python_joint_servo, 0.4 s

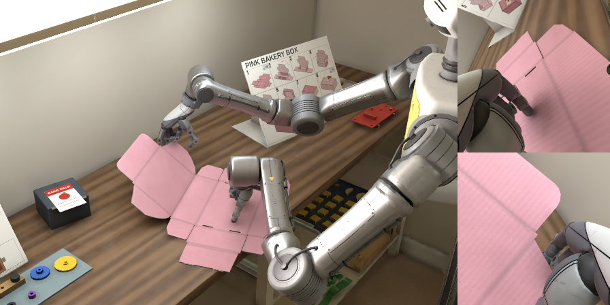R joints 54 12 -14 66 26 -87 17, 787 -146 81, -23 6 -97, 96 18 -22, 30, tips 14 19 122, 16 83 124, 7 47 80, -11 44 72. L joints 37 34 -51 116 52 -66 -17, 552 23 17, 19 0 -98, -10 99 -2, 53, tips 11 -3 133, 16 -97 135, 7 -47 79, -10 -44 70. Torso joints 769. Base. Camera 222 1409 1063, 22 -83 -52, -96 -26 2
right.servo_j([0.934, 0.213, -0.250, 1.151, 0.461, -1.525, 0.290])
right.gripper.move(0.030)
right.move_thumb(0.014, 0.019, 0.122)
right.move_index(0.016, 0.083, 0.124)
right.move_middle(0.007, 0.047, 0.080)
right.move_ring(-0.011, 0.044, 0.072)
left.servo_j([0.645, 0.594, -0.887, 2.027, 0.913, -1.148, -0.301])
left.gripper.move(0.053)
left.move_thumb(0.011, -0.003, 0.133)
left.move_index(0.016, -0.097, 0.135)
left.move_middle(0.007, -0.047, 0.079)
left.move_ring(-0.010, -0.044, 0.070)
torso.move(0.769)
base.move(0.000, 0.000, 0.000)

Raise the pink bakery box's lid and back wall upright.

right.servo_j([0.845, 0.262, -0.196, 1.506, 0.561, -1.708, 0.168])
right.move_thumb(0.015, 0.019, 0.122)
right.move_index(0.016, 0.082, 0.124)
right.move_middle(0.007, 0.046, 0.080)
right.move_ring(-0.011, 0.043, 0.072)
left.servo_j([0.638, 0.587, -0.898, 2.005, 0.903, -1.145, -0.303])
left.gripper.move(0.052)
left.move_thumb(0.011, -0.005, 0.134)
left.move_ring(-0.010, -0.043, 0.069)
torso.move(0.768)
